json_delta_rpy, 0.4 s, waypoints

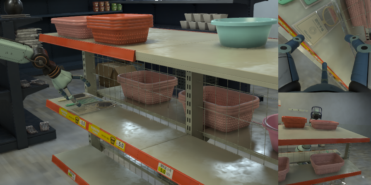R 347 -359 96, 46 -45 -77, -38 -88 29, 118, tips 0 -67 147, 58 33 147, -58 33 146. Camera -1201 -925 534, 95 17 -26, 17 -98 -4

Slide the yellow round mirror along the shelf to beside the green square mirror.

{"arm": {"position": {"x": -57.9, "y": 32.1, "z": 9.8}, "rotation": {"roll": 0.7, "pitch": 0.5, "yaw": 0.0}, "thumb": {"thumb_x": 0.0, "thumb_y": -0.6, "thumb_z": -0.1}, "index": {"index_x": 0.4, "index_y": 0.1, "index_z": -0.1}, "middle": {"middle_x": -0.1, "middle_y": 0.0, "middle_z": -0.1}}}
